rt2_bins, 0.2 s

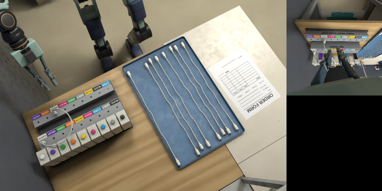R 377 -412 182, 63 7 -77, -27 95 -13, 21. Base. Camera 827 -225 1160, -23 12 -96, 45 89 0

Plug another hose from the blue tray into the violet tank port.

0 125 155 137 120 133 156 216 128 128 128
